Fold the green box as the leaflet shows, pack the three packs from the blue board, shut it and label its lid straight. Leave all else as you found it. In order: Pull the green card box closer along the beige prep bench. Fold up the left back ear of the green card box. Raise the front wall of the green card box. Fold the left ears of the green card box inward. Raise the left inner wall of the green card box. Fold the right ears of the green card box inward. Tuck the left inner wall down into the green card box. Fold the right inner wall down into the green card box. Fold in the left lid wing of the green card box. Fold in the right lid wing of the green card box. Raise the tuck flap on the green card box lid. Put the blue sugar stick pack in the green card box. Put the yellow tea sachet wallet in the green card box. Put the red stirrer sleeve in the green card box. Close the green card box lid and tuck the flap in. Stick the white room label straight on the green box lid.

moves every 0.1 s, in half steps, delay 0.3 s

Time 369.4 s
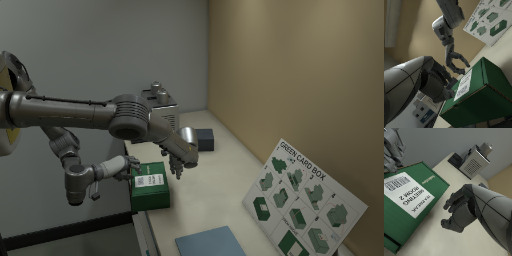C526 R484685529501600497470503595027t515529634i525572636m507572636r489572631e456585447 L442676516541570559428564474019t516467634i525432635m507432635r489432631e361665556

R498486501 L481496502494506502500t500503500i500498500m500498500r500497500e475510507
R500470500 L461494501487512506500t499504500i500497500m500496500r500496500e447520514
R506456498 L441496506479516507500
R510452493 L434502509475518507500
R515460494 L443518514469518505500
R517472493 L458536518465516504500
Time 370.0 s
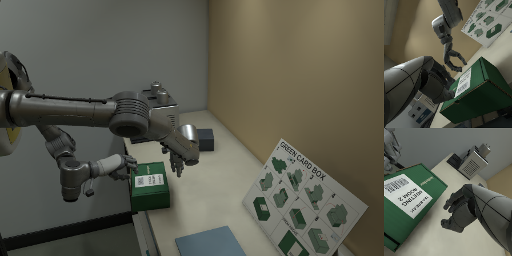C526 R484680529501600497470503595027t515529634i525572636m507572636r489572631e457581446 L436676516543576549424559474025t515470634i525429635m507428635r489428631e352668559

R511486495 L469548520466516506500
L476554519471520508500e453488573
L485560515481526511500e472480577
L499562513490528511500e493476570
L523544512496522506500
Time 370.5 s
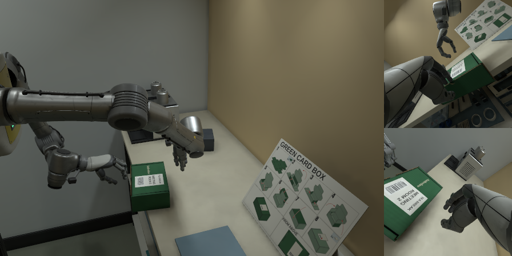C526 R488674528501600497470503595027t515529634i525572636m507572636r489572631e457577445 L425686519543588518416547472026t515471634i525429635m507428635r489428632e335668576

L542522512499512503500
L549506512
L548500514e538488508
L548498514m500500501
L548498516500500500500
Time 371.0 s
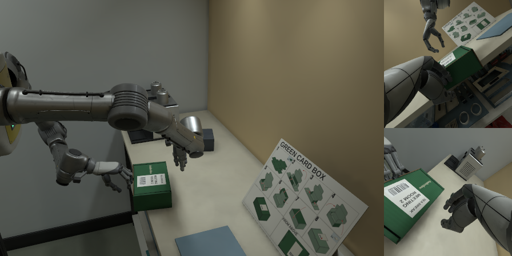C526 R488674528501600497470504595027t515529634i525572636m507572636r489572631e457577445 L432696522540591507410541484026t515471634i525429635m507428635r489428632e338664586

L547498517m500499501
L546496515
L543496514e535486505
L538498512
L521498508
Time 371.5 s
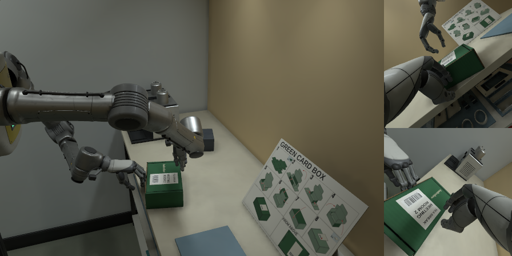C526 R488674528501600497470504595027t515529634i525572636m507572636r489572631e457577445 L445696526540591507410540484026t515471634i525429635m506429636r489428632e346662587

Lm500499500
hold
R497496499
hold
hold
